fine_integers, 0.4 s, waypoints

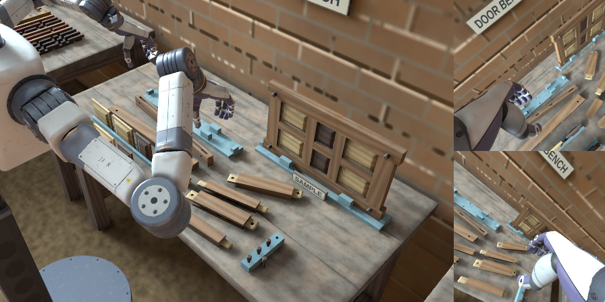R 412 -346 385, -3 -1 -100, 100 1 -3, 56, tips 15 11 125, 21 81 125, 4 82 125, -12 83 122, -27 83 109. L 483 50 355, -5 -11 -99, -98 19 3, 56, tips 15 -11 125, 21 -81 125, 4 -82 125, -12 -83 122, -27 -83 109. Base. Camera -209 -1052 1098, 52 54 -66, 72 -69 1
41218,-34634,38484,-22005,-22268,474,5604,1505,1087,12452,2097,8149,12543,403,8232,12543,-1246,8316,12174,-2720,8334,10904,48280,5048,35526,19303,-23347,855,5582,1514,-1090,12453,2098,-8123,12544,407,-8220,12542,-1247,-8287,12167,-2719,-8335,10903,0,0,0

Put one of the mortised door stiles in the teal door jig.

44461,-34725,28517,-22211,-22215,-10,4598,1528,1735,12429,2098,7812,12538,401,7844,12542,-1246,7816,12174,-2720,8034,10904,52876,5555,25845,16146,-24187,1897,4266,1512,-1805,12458,2096,-7371,12548,407,-7490,12546,-1247,-7623,12168,-2726,-7810,10916,-1,1,0
